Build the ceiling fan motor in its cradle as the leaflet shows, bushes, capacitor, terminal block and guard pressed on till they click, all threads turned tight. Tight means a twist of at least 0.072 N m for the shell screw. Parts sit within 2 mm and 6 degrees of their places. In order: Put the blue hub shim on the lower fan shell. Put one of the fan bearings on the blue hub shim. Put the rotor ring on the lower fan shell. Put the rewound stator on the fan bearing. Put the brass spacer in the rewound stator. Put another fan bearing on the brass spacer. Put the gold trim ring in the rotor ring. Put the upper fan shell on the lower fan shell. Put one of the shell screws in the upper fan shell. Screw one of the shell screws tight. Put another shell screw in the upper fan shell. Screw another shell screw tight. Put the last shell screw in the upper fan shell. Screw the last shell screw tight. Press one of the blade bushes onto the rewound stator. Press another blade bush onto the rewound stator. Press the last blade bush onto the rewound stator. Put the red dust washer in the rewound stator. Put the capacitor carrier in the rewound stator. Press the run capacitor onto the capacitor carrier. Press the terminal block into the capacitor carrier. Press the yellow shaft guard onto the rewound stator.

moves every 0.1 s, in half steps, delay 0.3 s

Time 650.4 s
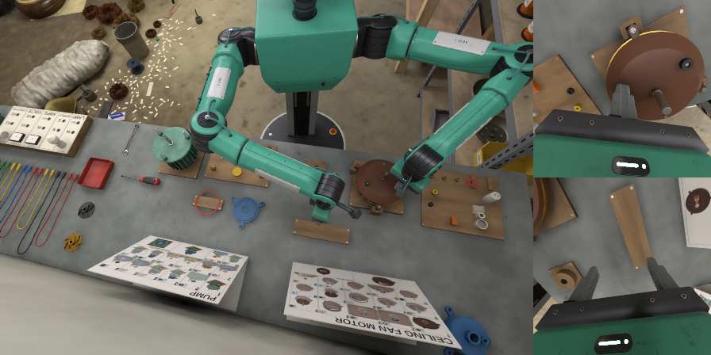C567 R523721309500600499463499407080e441654352 L592733332500600499431501573000e658659394

L557462487e515494526
L574506480500500500525e517510525
L581536475
L574550476
L568558481
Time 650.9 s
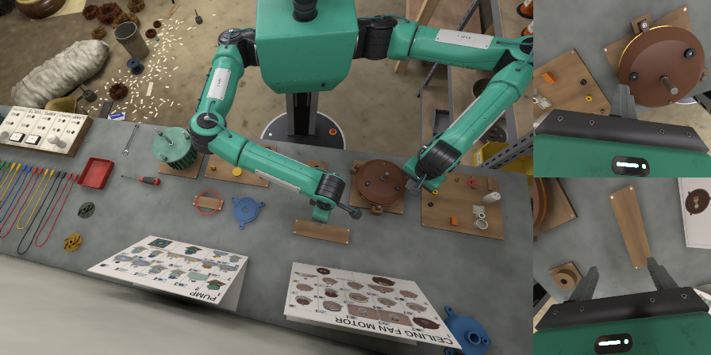C567 R523720309500600499463499407080e440654352 L603724329500600499431500573000e662658400

L562558483
L553556487
L539552490500500500500
L524542495
L512530497
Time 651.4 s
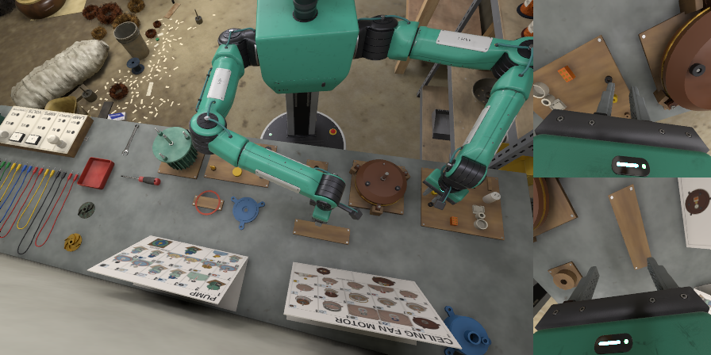C567 R523721309500600499463499407080e440654352 L621738323500600500431500573025e665663403

L504514500
L499502503
hold
hold
L498512501e494496490
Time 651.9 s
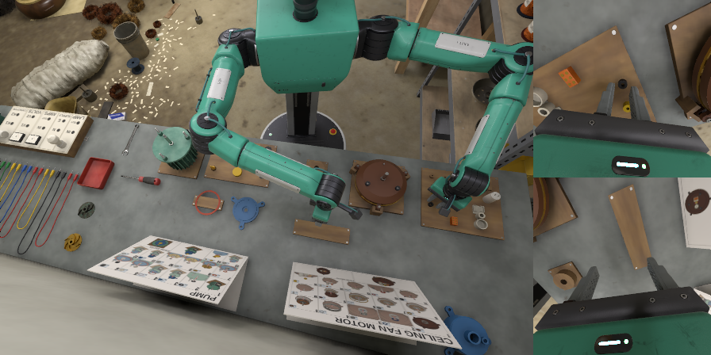C567 R523721309500600499463499407080e440654352 L628748321500600500431500573025e665667403

L497524503
L497522503
L499518503
L499510503
L498502501
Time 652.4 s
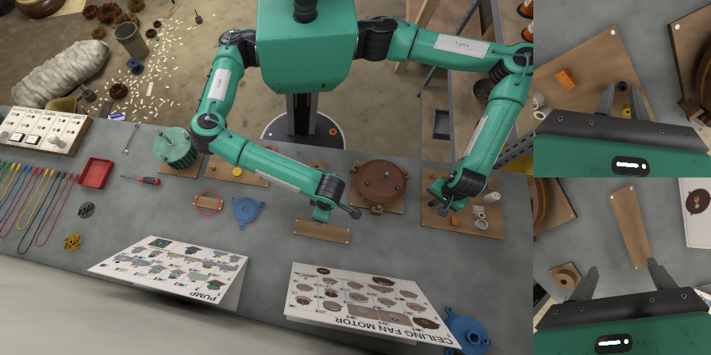C567 R523721309500600499463499407080e440654352 L627752322500600500431500573025e664667402

hold
hold
L499498503500502500475
hold
hold
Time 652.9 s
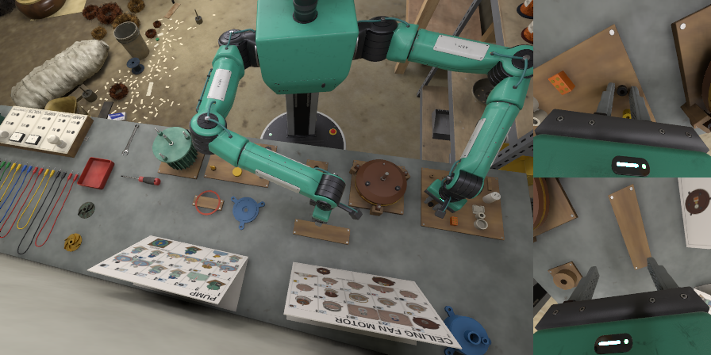C567 R523721309500600499463499407080e440654352 L627754322500600500431500573025e664667401

hold
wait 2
L498486501
L495470504
L486444512500502500500
L472422522500506500500
